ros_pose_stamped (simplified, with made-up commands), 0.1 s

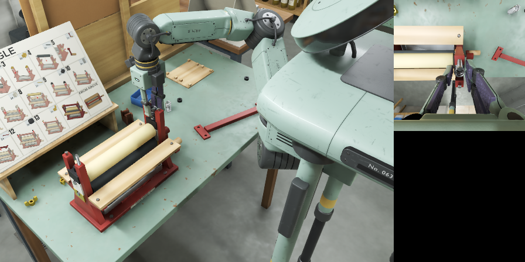R 609 80 234, -1 -1 -100, 0 -100 1, 27. Base. Camera -56 650 928, 48 -56 -67, -76 -65 0
pose: {position: {x: 0.6093, y: 0.0797, z: 0.2339}, orientation: {x: 1.000, y: -0.002, z: -0.007, w: 0.007}}
gripper: {position: 0.0273}
base: {forward: 0.0000, left: 0.0000, turn_left: 0.000}

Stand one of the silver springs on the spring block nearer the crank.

pose: {position: {x: 0.6093, y: 0.0797, z: 0.2340}, orientation: {x: 1.000, y: -0.002, z: -0.007, w: 0.007}}
gripper: {position: 0.0308}
